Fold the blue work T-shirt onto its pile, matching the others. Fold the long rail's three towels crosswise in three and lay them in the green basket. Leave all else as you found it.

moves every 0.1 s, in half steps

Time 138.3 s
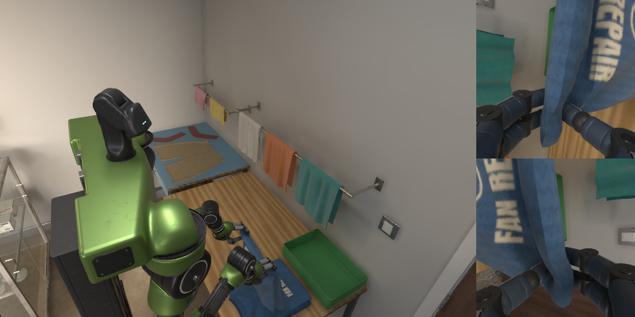C532 R542740423568553551547416526004t500491642i512512646m488512646e462728337 L517741468579554530453584474005t500510642i512487646m488488646e402728447

R467496479500500497500 L467496479500500497500
R464496476 L463496477
R460496474503500497500 L459496475502500496500
R455498471503500497500 L455496471
R452498468 L453496469502502496500
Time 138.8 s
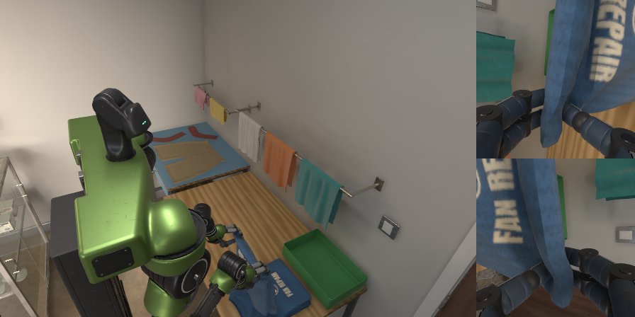C532 R534740418568552551546415525004t500491642i512512646m488512646e457725329 L510740463580552531454585474005t500509642i512487646m488488646e392725448

R451498467502500496500 L451498467502502496500
R451498467 L449498468
R449500468503500497500 L446500468502500496500
R449500468503500497500 L449500468502500496500
R448502469 L448502469
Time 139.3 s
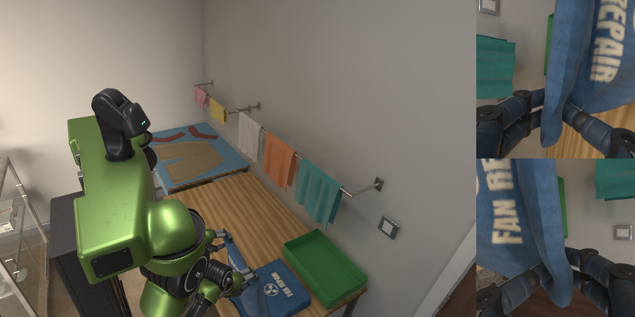C532 R524740412569550552544413524004t500491642i512512646m488512646e453719314 L499740456581549531457587476005t500509642i512487646m488487646e379720454

R448504469502498496500 L448504469503500497500
R448510469 L449508471502500496500
R450514472502500496500 L452516474
R467526481500500500500 L467528481499500501500
R485538492497500506500 L485538492497502506500
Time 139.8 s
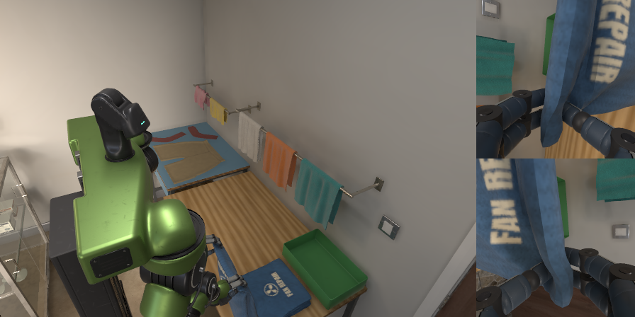C532 R513742406570548553542412523004t500491642i512512646m488512646e458712299 L489742450582548531458588476005t500509642i512487646m488487646e371714467

R504548502495500510500 L503548503495500510500
R515552508494500511500 L514550509494500511500
R523550514492500512500 L523550514492500512500
R528548515492500512500 L529548517492500512500
R533546519492500512500 L533546519492500512500
